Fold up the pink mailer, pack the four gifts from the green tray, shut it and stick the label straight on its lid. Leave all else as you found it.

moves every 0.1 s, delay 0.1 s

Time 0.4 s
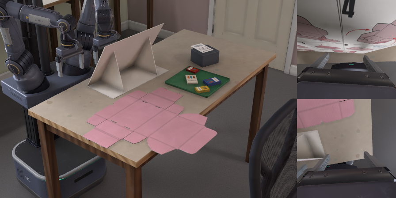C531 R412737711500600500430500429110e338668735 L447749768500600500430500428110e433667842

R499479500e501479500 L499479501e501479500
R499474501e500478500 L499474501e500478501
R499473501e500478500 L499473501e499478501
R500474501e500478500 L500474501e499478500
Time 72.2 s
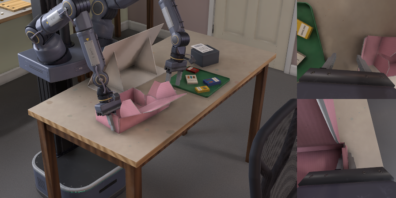C531 R465779654525593473429499430009e427652690 L528765731481596481432473432072e512654792

L473476474492500508509
L470483471494500506500e500501498
L468489469496500505508
L467497468
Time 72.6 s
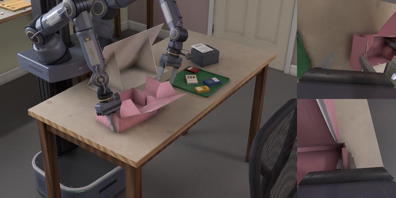C531 R465779654525593473429499430009e427653690 L517757720471592472435460435089e512653792

L468504469499500501494
L470510470500500499500
L472512473501500498482
L476512476503500496500
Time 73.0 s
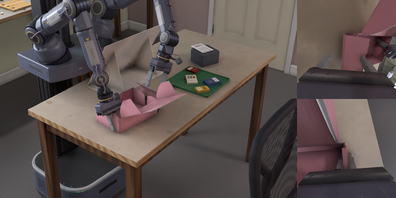C531 R465779654525593473429499430009e428652690 L504759707470591471436459436090e508654781

L480510481506500494474
L485507486508500492500
L488504489508501491497
L491504493508501492500
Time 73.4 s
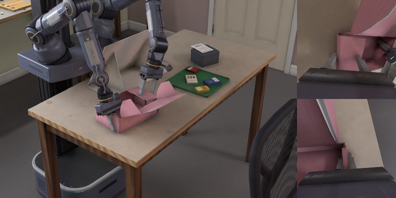C531 R465779654525593473429499430009e428652690 L497763700479595479433470432061e499653768

L493504495507500493500
L496503497
hold
hold
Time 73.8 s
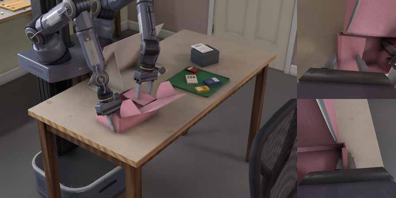C531 R465779654526593473429499430009e428652690 L494764698486598486430481431061e493653762

L498503501504500496500
L496507501507500493500
L497510498506500490500
L503513495502499488500
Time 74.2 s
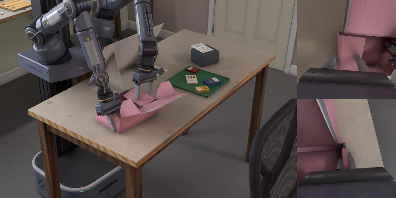C531 R465779654526593473429499430009e428652690 L494765698493599492430489430061e487653757

L508514491498499486500
L511514490494500486500
L515514489490500486500
L519514491487500487500
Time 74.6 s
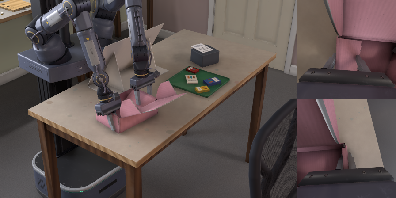C531 R465779654525593473428499430009e428653690 L497771694512599488429500430061e477653750

L522512496488500488500
L522510501490500490500
L515506502494500493500
hold
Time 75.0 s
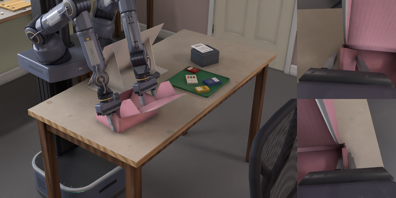C531 R465779654525593473428499430009e428652690 L506776693526593473429500430061e471655746

hold
L501500501500499500460
L501500501500500500460
L500499501500500500460
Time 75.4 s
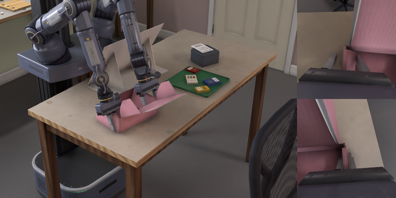C531 R466779654526593473428500430009e428652690 L506776693527592472429500429056e471655746

L500499501500500499460
L500499501500500499460
hold
hold
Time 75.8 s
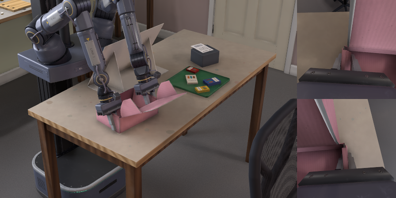C531 R466779654526593473429500430009e428652691 L507776693527592472429499430022e471655746

hold
hold
L496501498500500500500
hold
